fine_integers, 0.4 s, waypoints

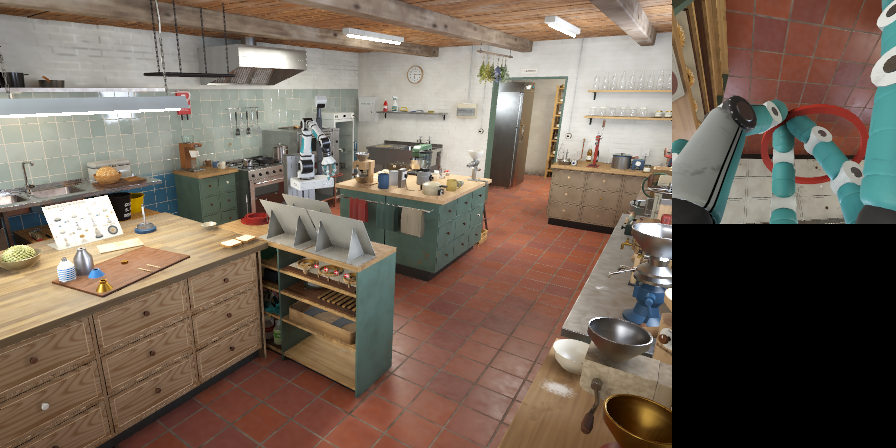R 526 1 358, 6 16 -98, 34 92 17, 4, tips 0 -9 147, 96 -31 142, 7 8 147, -7 8 147, -89 -29 145. Base. Camera 3413 -1461 975, -85 44 -30, 46 89 0
52649,86,35819,5438,30477,2661,428,0,-949,14666,9600,-3101,14244,653,781,14654,-660,849,14723,-8926,-2903,14469,0,0,0

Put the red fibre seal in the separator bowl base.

52620,112,35834,5439,30486,2648,0,-100,-247,14271,9586,-3094,14253,250,20,14159,-469,425,14487,-8920,-2899,14470,-4557,-2558,71
